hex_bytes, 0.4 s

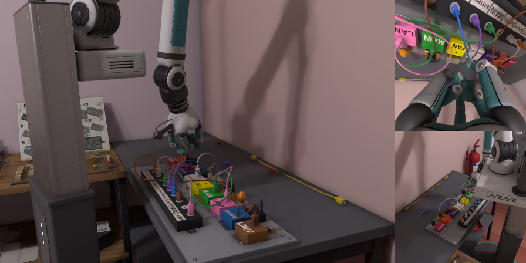R -28 274 1105, 20 91 37, 16 -40 90, 20, tips 0 11 132, 20 -7 147, -14 -19 85, -12 17 146, 15 8 111. Base. Camera 445, -1 19 98, 100 4 0

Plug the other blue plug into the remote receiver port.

717A9390A7AE83F1D1D96800800800800800800800800800800800800800800800800800800
